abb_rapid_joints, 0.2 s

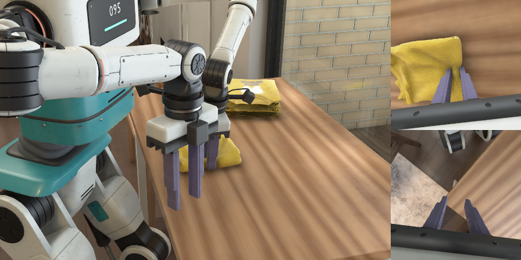R joints 102 52 -107 124 -88 80 -84, 370 -201 143, 0 0 -100, 43 90 0, 43. L joints 96 28 -126 120 -96 68 125, 307 156 19, -10 16 -98, 55 -82 -19, 20. Torso joints 310. Base. Camera 637 -917 638, -29 86 -43, 95 32 0
T_ROB_R: MoveAbsJ [102.1,52.0,-106.6,123.7,-87.6,80.0,-84.0], vmax, fine, tool0;
T_ROB_R: g_MoveTo 43.3;
T_ROB_L: MoveAbsJ [95.6,27.8,-125.6,119.6,-96.0,67.9,124.5], vmax, fine, tool0;
T_ROB_L: g_MoveTo 19.8;
Set_torso [310.2];
Set_base [0.0,0.0,0.0];

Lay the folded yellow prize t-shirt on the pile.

T_ROB_R: MoveAbsJ [102.1,51.9,-106.5,123.7,-87.5,80.0,-84.0], vmax, fine, tool0;
T_ROB_L: MoveAbsJ [95.3,27.3,-125.8,118.9,-95.2,68.3,124.1], vmax, fine, tool0;
T_ROB_L: g_MoveTo 14.9;
